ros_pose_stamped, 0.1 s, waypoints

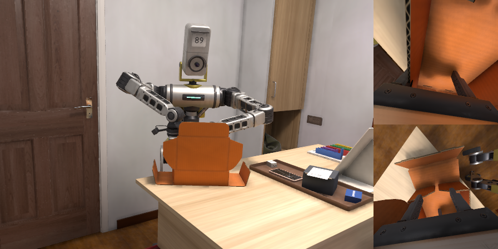R 477 -111 74, 1 0 -100, -100 4 -1, 66. L 442 -10 17, 1 -33 -94, 100 1 0, 81. Base. Camera 1751 -172 507, -98 8 -20, 8 100 4
right_pose: {position: {x: 0.4772, y: -0.1115, z: 0.0745}, orientation: {x: -0.694, y: 0.720, z: -0.001, w: 0.004}}
right_gripper: {position: 0.0662}
left_pose: {position: {x: 0.4424, y: -0.0101, z: 0.0170}, orientation: {x: 0.694, y: 0.700, z: -0.118, w: 0.121}}
left_gripper: {position: 0.0814}
base: {forward: 0.0000, left: 0.0000, turn_left: 0.000}

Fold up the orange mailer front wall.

right_pose: {position: {x: 0.4754, y: -0.1112, z: 0.0626}, orientation: {x: -0.695, y: 0.719, z: 0.009, w: -0.006}}
right_gripper: {position: 0.0672}
left_pose: {position: {x: 0.4387, y: -0.0085, z: 0.0060}, orientation: {x: 0.691, y: 0.703, z: -0.126, w: 0.109}}
left_gripper: {position: 0.0800}
base: {forward: -0.0002, left: 0.0000, turn_left: -0.001}
